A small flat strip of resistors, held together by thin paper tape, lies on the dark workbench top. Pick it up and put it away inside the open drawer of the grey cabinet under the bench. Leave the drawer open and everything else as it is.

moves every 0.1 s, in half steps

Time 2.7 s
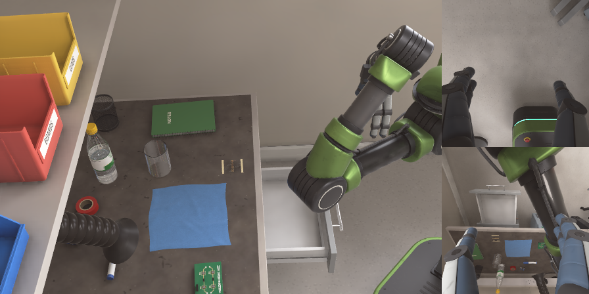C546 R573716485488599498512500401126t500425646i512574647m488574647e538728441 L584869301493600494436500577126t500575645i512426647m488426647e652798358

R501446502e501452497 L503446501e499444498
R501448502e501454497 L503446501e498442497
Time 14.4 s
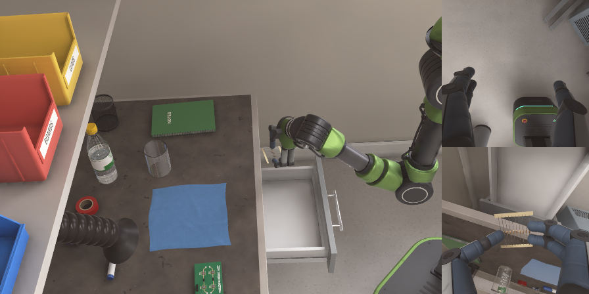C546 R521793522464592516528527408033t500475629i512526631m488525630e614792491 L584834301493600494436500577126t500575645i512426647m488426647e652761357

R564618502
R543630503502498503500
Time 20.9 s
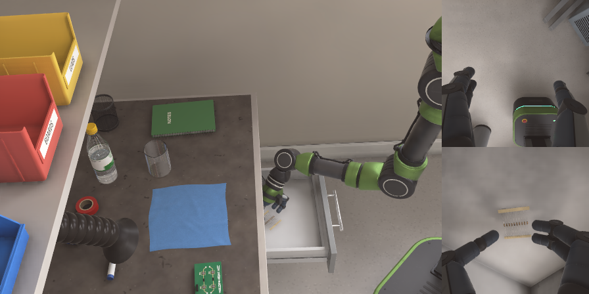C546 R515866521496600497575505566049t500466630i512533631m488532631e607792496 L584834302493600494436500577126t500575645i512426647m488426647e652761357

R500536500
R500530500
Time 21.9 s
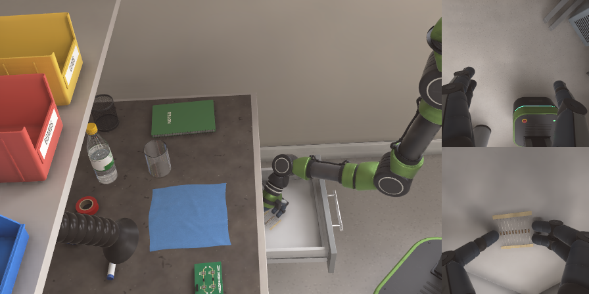C546 R515872521497600497575504566048t500467630i512532630m488532630e603791498 L584835301493600494436500577126t500575645i512426647m488426647e652761357

hold
Rt500505500i500495501m500495501
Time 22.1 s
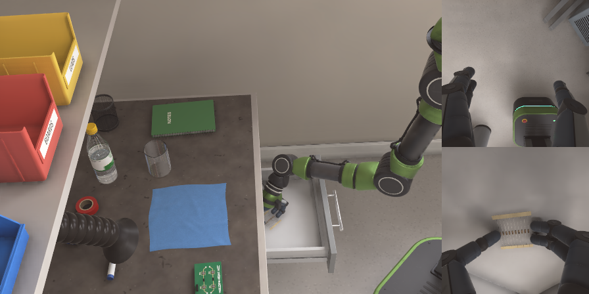C546 R515872521497600497575504566043t500469630i512530630m488529630e603791498 L584835301493600494436500577126t500575645i512426647m488426647e652761357

Rt500505500i500495501m500495501
Rt500505500m500495501
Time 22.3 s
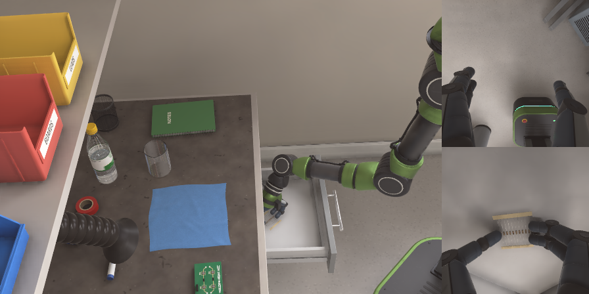C546 R515872521497600497575504566038t500472630i512526630m488526630e603791498 L584835301493600494436500577126t500575645i512426647m488426647e652761357

Rt500505500i500496501m500495501
Rt500505500i500500501m500501501
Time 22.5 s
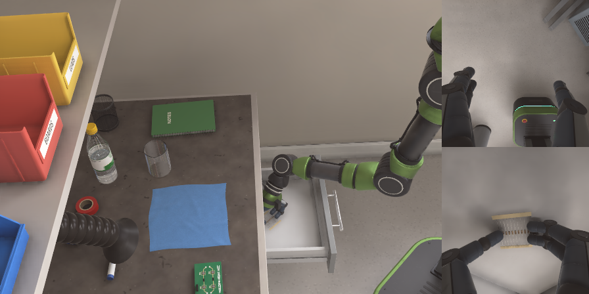C546 R515872521497600497575504566034t500473630i512525630m488525630e603791498 L584834301493600494436500577126t500575645i512426647m488426647e652761357

Rt500501499m500499500
Rt500504498i500498499m500498499
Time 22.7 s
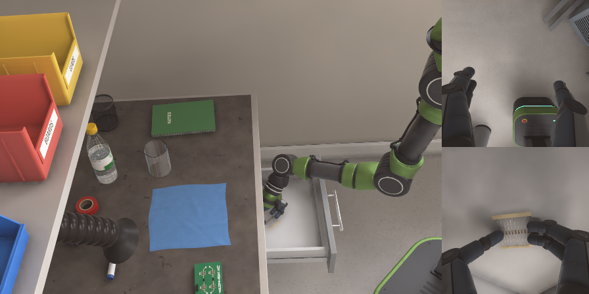C546 R515872521497600497575504566034t500474630i512525630m488525630e603791498 L584835301493600494436500577126t500575645i512426647m488426647e652761357

Ri500497499m500496499
R504500499t500505499
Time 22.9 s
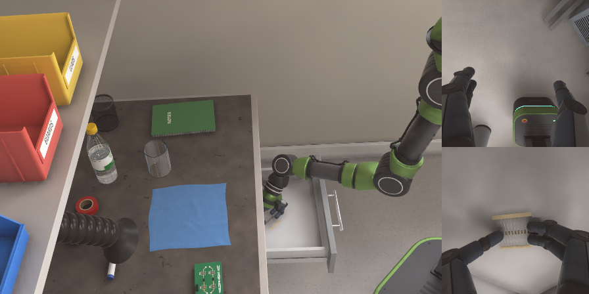C546 R515872521497600497575504566034t500474629i512525630m488525630e603791498 L584835301493600494436500577126t500575645i512426647m488426647e652761357

R506488498t500505499i500497500
R512470499t500506498i500497500
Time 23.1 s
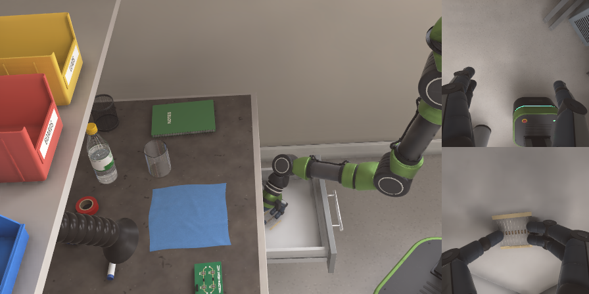C546 R515872521497600497575504566033t500474629i512524630m488525630e604791498 L584835301493600494436500577126t500575645i512426647m488426647e652761357

R520452501
R541446504t500507497i500495498m500495498
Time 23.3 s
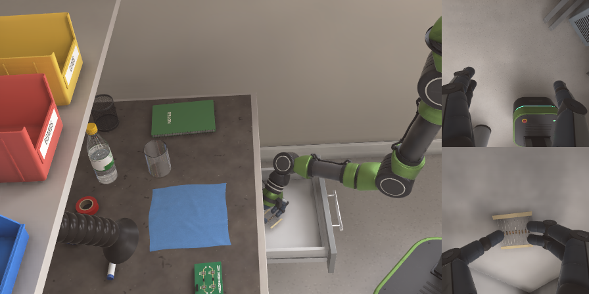C546 R516869521497600497575504566033t500475629i512525630m488525630e606792497 L584834302493600494436500577126t500575645i512426647m488426647e652761357

R560450503
R570464504
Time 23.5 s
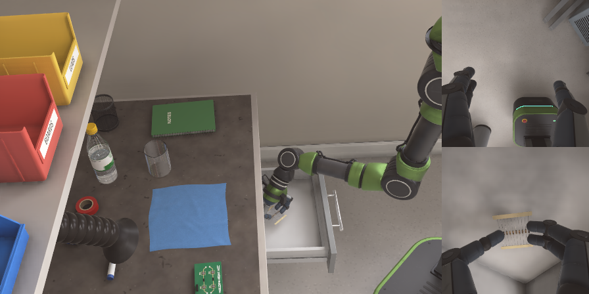C546 R520864521497600497575504566033t500475629i512525630m488525630e610792495 L584834302493600494436500577126t500575645i512426647m488426647e652761357

R567478503
R547490502
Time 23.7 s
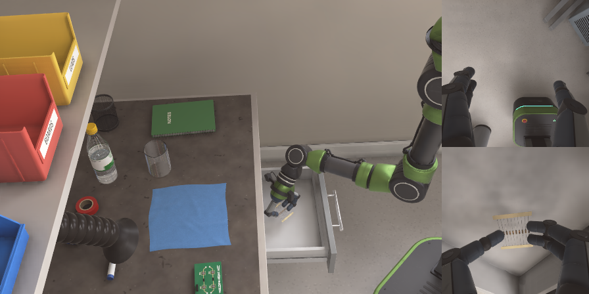C546 R525862521497600497575504566033t500475629i512525630m488525630e615793493 L584834302493600494436500577126t500575645i512426647m488426647e652761357

R527496501
hold
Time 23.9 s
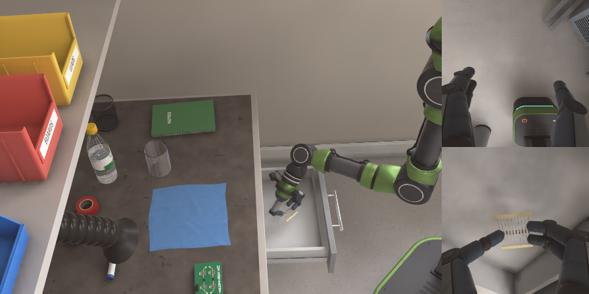C546 R529861521497600497575504566033t500475629i512525630m488525630e617793491 L584834301493600494436500577126t500575645i512426647m488426647e652761357

hold
hold
hold
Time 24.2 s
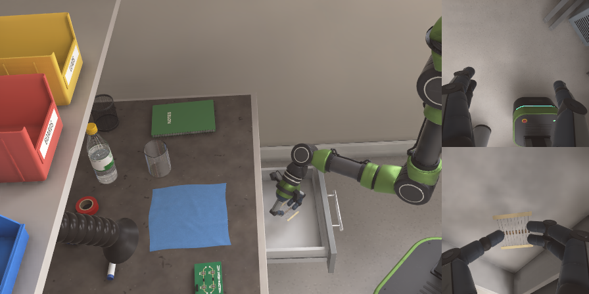C546 R529861522497600497575504566033t500475629i512525630m488525630e617793491 L584834301493600494436500577126t500575645i512426647m488426647e652761357

hold
R500500500
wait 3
R500518500
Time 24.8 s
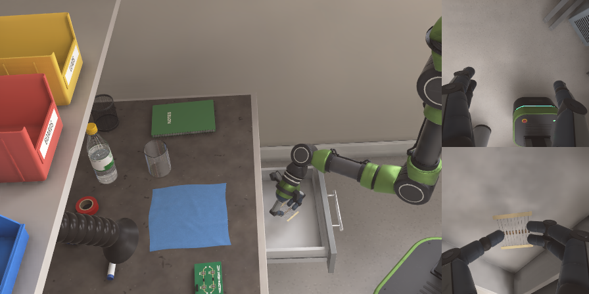C546 R529862522497600497575504566033t500475629i512525630m488525630e617793491 L584834301493600494436500577126t500575645i512426647m488426647e652761357

R500534500
R501544502
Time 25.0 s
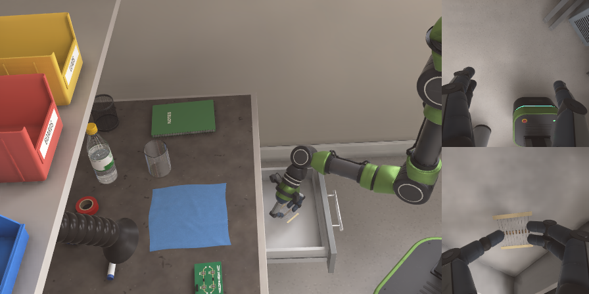C546 R529865521497600497575504566033t500475629i512524630m488525630e617793492 L584834301493600494436500577126t500575645i512426647m488426647e652761357

R503542501
R501534502
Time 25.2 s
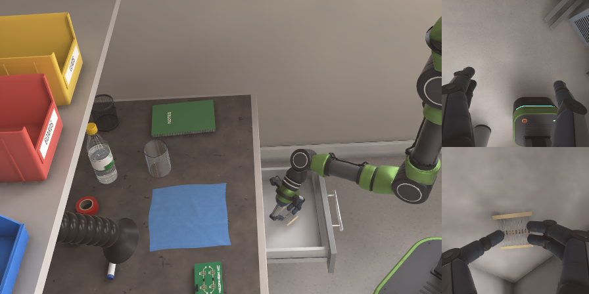C546 R529869522497600497575504566033t500475629i512525630m488525630e616793492 L584834302493600494436500577126t500575645i512426647m488426647e652761357

R503528501
R500520500
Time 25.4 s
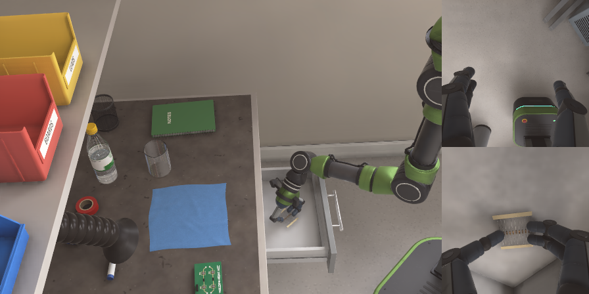C546 R529871522497600497575504566033t500475629i512525630m488525630e616793492 L584834301493600494436500577126t500575645i512426647m488426647e652761357

R502516499
hold
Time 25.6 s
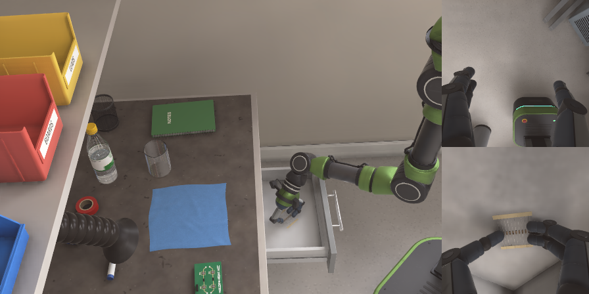C546 R529872522497600497575504566033t500475629i512524630m488525630e615792493 L584834301493600494436500577126t500575645i512426647m488426647e652761357

hold
hold
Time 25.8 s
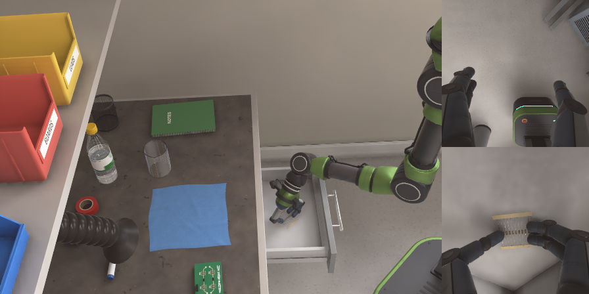C546 R529872522497600497575504566033t500475629i512524630m488525630e615792493 L584835301493600494436500577126t500575645i512426647m488426647e652761357

R502500499t500506498i500496500m500495500
R502496499t500500504i500501505m500501505
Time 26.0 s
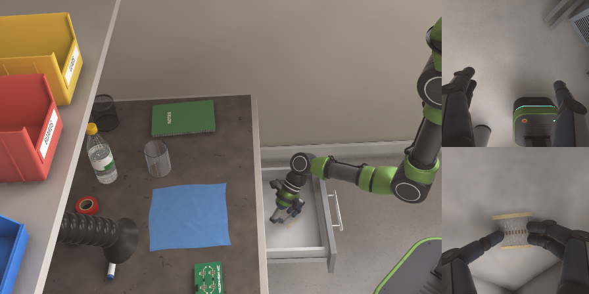C546 R529872522497600497575504566033t500475629i512524630m488525630e615792493 L584835301493600494436500577126t500575645i512426647m488426647e652761357

R503492501t500489511i500512512m500512512
R503490501t500476515i500524515m500524515
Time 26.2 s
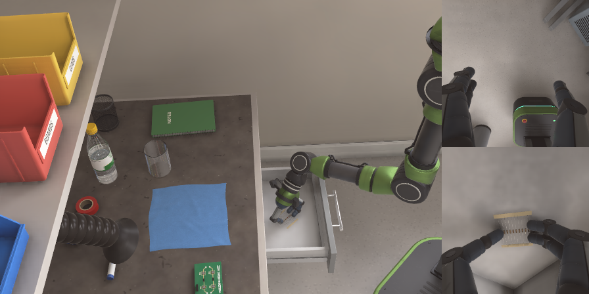C546 R529871522497600497575504566035t500473633i512525634m488526634e615792492 L584835301493600494436500577126t500575645i512426647m488426647e652761357

R503490501t500477512
R504494499t500484506i500523508m500523508
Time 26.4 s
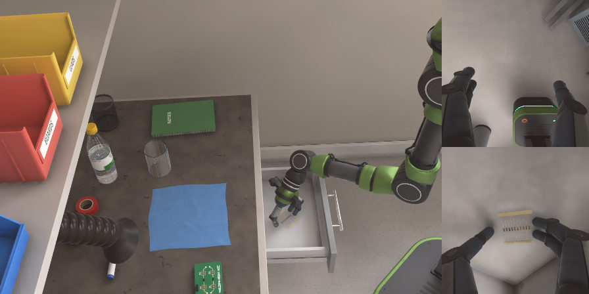C546 R529868521497600498575504566067t500453644i512537644m488537643e616792492 L584835301493600494436500577126t500575645i512426647m488426647e652761357

R507494500t500492502i500521504m500521504
R507490500i500524503m500523503
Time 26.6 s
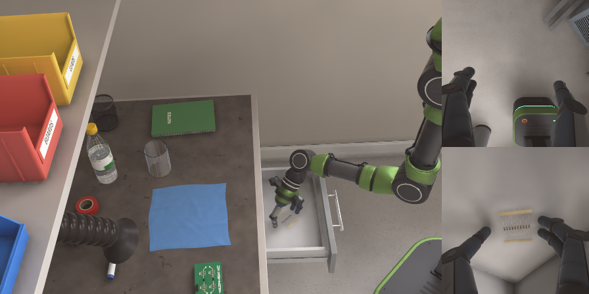C546 R529867521498600498575503566083t500449645i512548646m488549646e616793492 L584835301493600494436500577126t500575645i512426647m488426647e652761357

R506484501i500520501m500519501
R503478501m500510500
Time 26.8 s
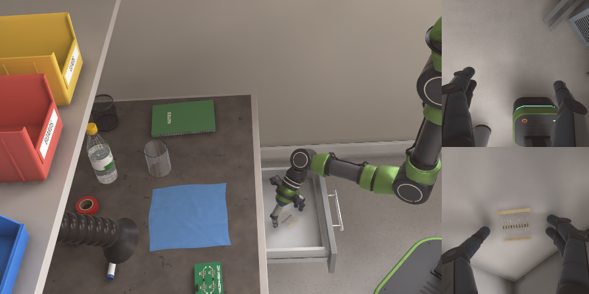C546 R529866522497600497575504566097t500448645i512562647m488561647e616793492 L584834302493600494436500577126t500575645i512426647m488426647e652761357

R501480502i500497500m500495500
Ri500490500m500490500
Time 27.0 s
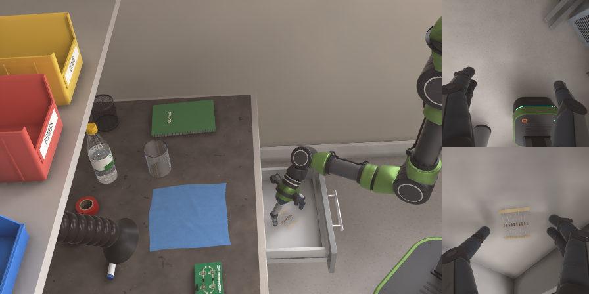C546 R529865522497600497575504566097t500448645i512563647m488561647e617793492 L584834302493600494436500577126t500575645i512426647m488426647e652761357

Ri500489500m500490500
Ri500492499
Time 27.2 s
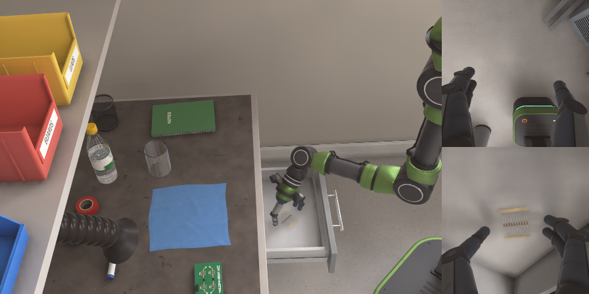C546 R529865522497600497575504566089t500448645i512554647m488553647e617793492 L584834301493600494436500577126t500575645i512426647m488426647e652761357

hold
Ri500498500
R500486500t500491500i500509500m500509500
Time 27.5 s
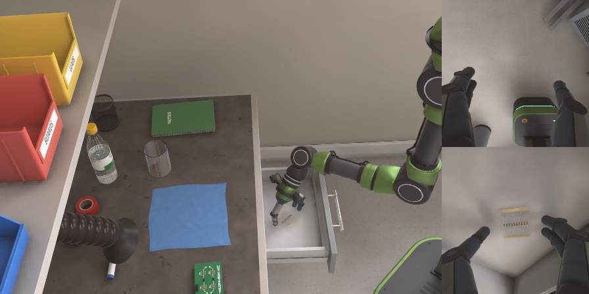C546 R529865522497600497575504566087t500448645i512551646m488552647e617793492 L584834301493600494436500577126t500575645i512426647m488426647e652761357

R500466500t500483500i500518500m500517499
R503442501502500506500t500479500i500520500m500521499
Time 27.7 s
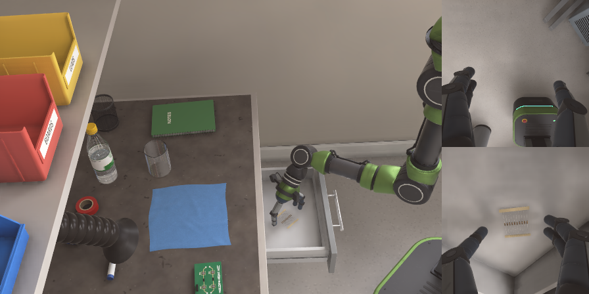C546 R529863522497600497575504566102t500440646i512559647m488559647e617793491 L584834301493600494436500577126t500575645i512426647m488426647e652761357

R504422499506500516500
R506410498508500526500i500508500
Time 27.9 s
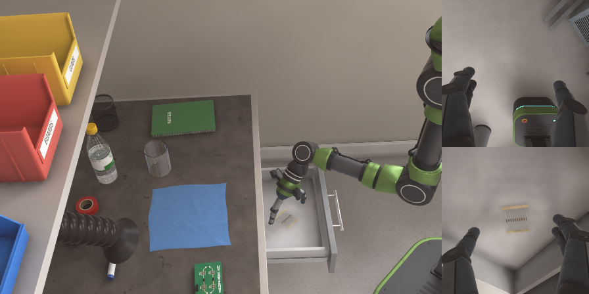C546 R529857522494600498575506566126t500427646i512571647m488572646e619793490 L584834302493600494436500577126t500575645i512426647m488426647e652761357

R504406499511500534500
R504406499513500537500
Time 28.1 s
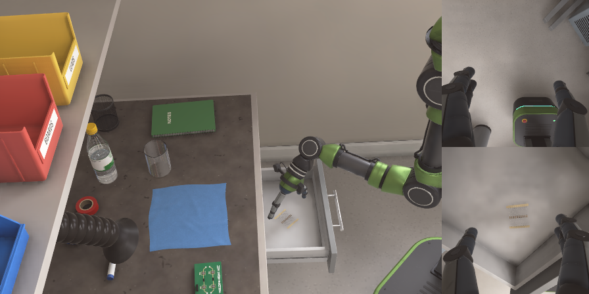C546 R529851521488599500575509566126t500425646i512574647m488574646e624792487 L584834302493600494436500577126t500575645i512426647m488426647e652761357

R504406499514500539500
R504410499512500535500
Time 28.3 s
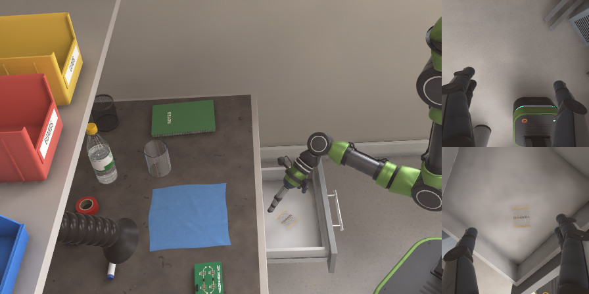C546 R529841521474596505573516567126t500425646i512574647m488574646e629792484 L584834301493600494436500577126t500575645i512426647m488426647e652761357

R504418499510500529500
R503438501507500522500
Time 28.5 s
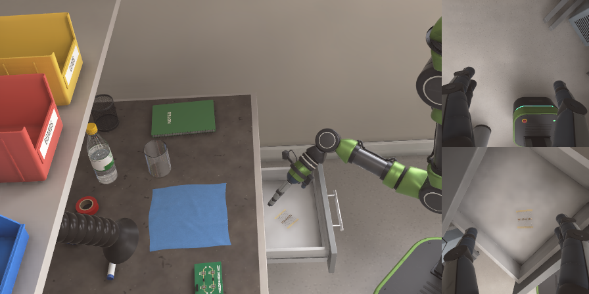C546 R530834521465593508571521567126t500425646i512574647m488574646e633791481 L584835301493600494436500577126t500575645i512426647m488426647e652761357

R503464501
hold
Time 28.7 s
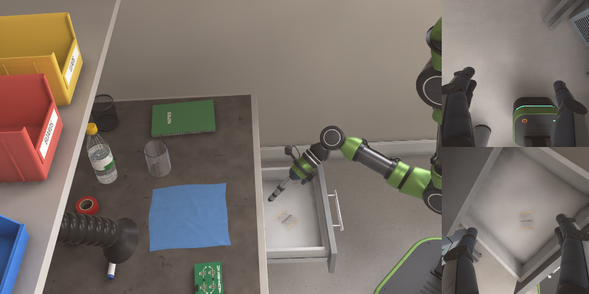C546 R530830521461592509570523568126t500425646i512574647m488574646e634790479 L584835301493600494436500577126t500575645i512426647m488426647e652761357

hold
hold
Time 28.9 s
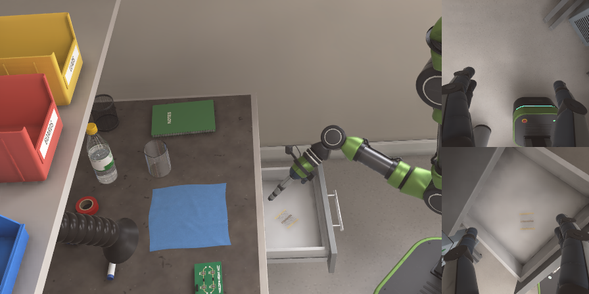C546 R530829521460591509570523568126t500425646i512574647m488574646e635790479 L584835301493600494436500577126t500575645i512426647m488426647e652761357

hold
hold
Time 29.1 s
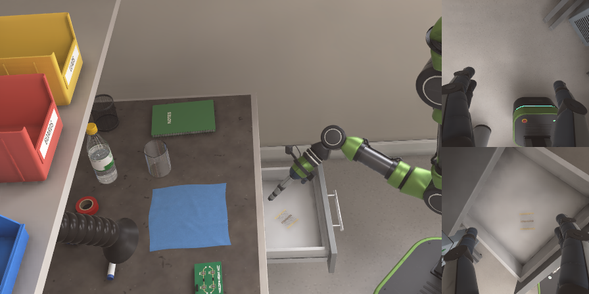C546 R530829521460591509570523568126t500425646i512574647m488574646e635790479 L584834301493600494436500577126t500575645i512426647m488426647e652761357

hold
hold
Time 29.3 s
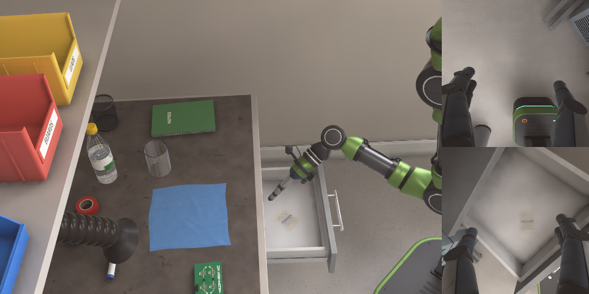C546 R530829521460591509570523568126t500425646i512574647m488574646e635790479 L584834301493600494436500577126t500575645i512426647m488426647e652761357

hold
hold
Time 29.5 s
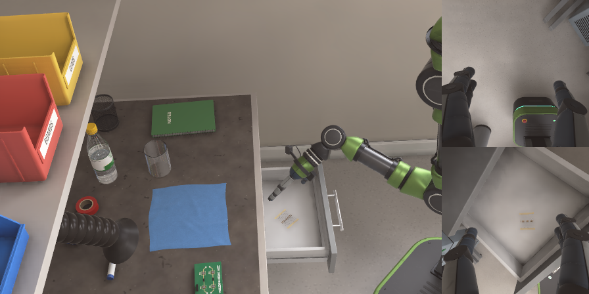C546 R530829521460591509570523568126t500425646i512574647m488574646e635790479 L584834301493600494436500577126t500575645i512426647m488426647e652761357

hold
hold
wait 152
done
